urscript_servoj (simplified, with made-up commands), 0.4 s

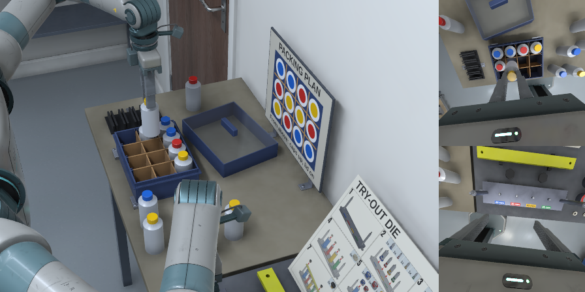R joints 112 66 -107 136 98 -86 69, 417 -315 216, 0 0 -100, 0 -100 0, 128. L joints 99 65 -91 127 -82 94 -115, 467 331 230, 0 0 -100, 5 -100 0, 25. Torso joints 775. Base. Camera 210 -1056 1228, 24 73 -64, 95 -30 1
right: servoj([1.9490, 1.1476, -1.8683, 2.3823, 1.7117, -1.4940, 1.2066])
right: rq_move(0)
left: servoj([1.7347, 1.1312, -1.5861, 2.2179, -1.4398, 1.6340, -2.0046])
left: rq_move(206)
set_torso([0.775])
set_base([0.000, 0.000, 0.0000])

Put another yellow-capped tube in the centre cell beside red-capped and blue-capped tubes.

left: servoj([1.7119, 1.1308, -1.6275, 2.2237, -1.4848, 1.5899, -2.0030])
left: rq_move(214)
set_base([0.000, 0.000, -0.0001])
